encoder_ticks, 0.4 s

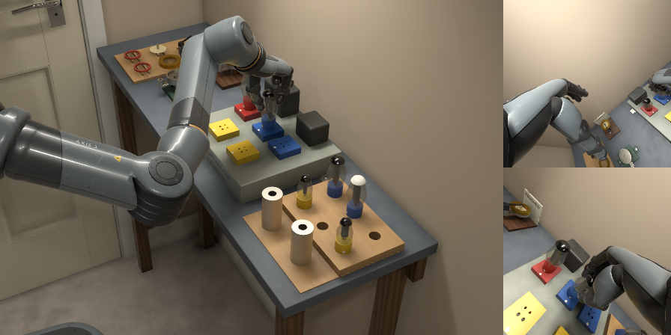R joints 57 37 -54 99 41 -72 47, 644 -12 114, 4 2 -100, 94 34 4, 26, tips 15 25 123, 25 68 125, 6 68 125, -14 43 56. L joints 94 82 -57 89 -91 86 -149, 570 230 400, 0 0 -100, -100 0 0, 96, tips 17 13 122, 29 -106 123, 6 -107 125, -18 -107 121. Torso joints 661. Camera 172 -1110 898, 29 72 -63, 93 -37 0
2701,2468,1438,3172,2510,1229,2584,26,15,25,123,25,68,125,6,68,125,-14,43,56,3116,2976,1398,3062,1009,3029,349,96,17,13,122,29,-106,123,6,-107,125,-18,-107,121,661

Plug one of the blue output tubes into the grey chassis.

2707,2470,1445,3176,2529,1211,2578,11,21,64,106,23,46,117,6,46,115,-13,43,56,3119,2975,1399,3059,1009,3032,348,96,17,13,122,29,-106,123,6,-107,125,-18,-107,121,660
